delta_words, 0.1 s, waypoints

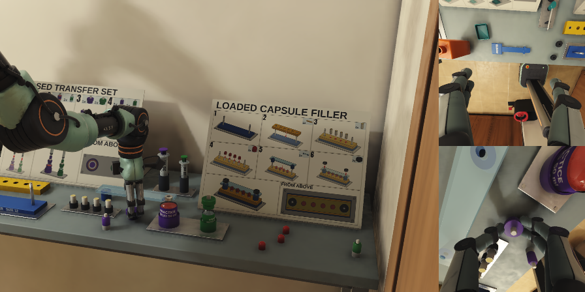R -206 579 1134, 0 100 0, 35 0 -94, 23, tips 0 -20 144, 12 21 146, -12 21 146. L -959 288 1248, 0 100 0, 97 0 -23, 126, tips 0 75 145, 12 -74 147, -12 -74 147. Base. Camera 604, 1 34 94, 100 -2 0

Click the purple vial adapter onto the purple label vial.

R right 1 up 21 near 1 tipright 1 close 15t500533482i500474489m500472488 L right 0 tipaway 0 B500500500
